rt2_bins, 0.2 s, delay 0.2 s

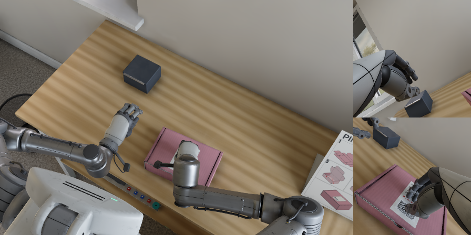R 492 -8 100, -1 14 -99, 99 17 1, 13, tips 16 36 134, 25 65 136, 6 65 135, -11 66 131. L 551 195 162, 82 1 -57, -57 -1 -82, 15, tips 16 -35 135, 25 -66 135, 6 -66 135, -12 -67 132. Base. Camera 1 -203 1323, 46 20 -87, 45 -89 3

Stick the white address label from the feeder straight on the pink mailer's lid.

0 125 128 121 127 131 126 222 128 128 128 128 128 128 129 128 128 128 128 128 128 128 128 128 128 128 219 128 128 128 128 128 128 128 128 128 128 128 128 128 128 128
